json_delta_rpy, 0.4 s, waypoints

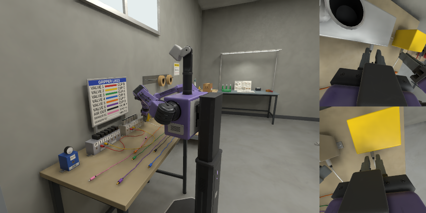R 604 -332 64, 27 4 -96, 15 -99 0, 19. L 575 -179 68, 35 -30 -89, 21 -90 39, 20. Base. Camera -389 944 521, 56 -80 -22, -82 -57 -2

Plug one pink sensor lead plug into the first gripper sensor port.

{"right": {"position": {"x": -89.5, "y": 62.8, "z": 18.7}, "rotation": {"roll": -0.2, "pitch": 2.0, "yaw": -21.5}}, "left": {"position": {"x": -43.9, "y": 164.2, "z": 15.9}, "rotation": {"roll": 5.4, "pitch": 1.6, "yaw": 18.7}}, "base": {"forward": 0.1, "left": 0.0, "turn_left": 0.0}}
